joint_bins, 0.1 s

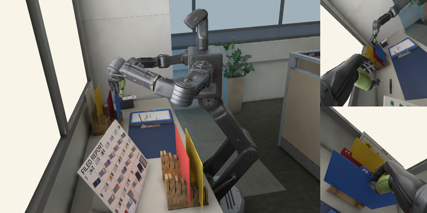R joints 71 43 -68 102 45 -64 46, 590 -147 260, 20 5 -98, 95 24 21, 0, tips 16 39 123, 21 49 124, 6 49 124, -12 48 122, -27 50 109. L joints 96 75 -78 100 130 -69 -45, 442 273 392, 9 -23 -97, -34 91 -25, 29, tips 15 -25 124, 21 -69 125, 4 -69 125, -12 -70 122, -27 -72 109. Torso joints 443. Base. Camera 145 1397 775, 9 -92 -38, -100 -7 -7

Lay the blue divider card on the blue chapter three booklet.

138 126 128 123 143 117 125 0 128 128 128 128 128 128 128 128 128 128 128 128 128 128 128 128 128 128 128 128 128 128 77 128 128 128 128 128 128 128 128 128 128 128 128 128 128 128 127 128 128 128
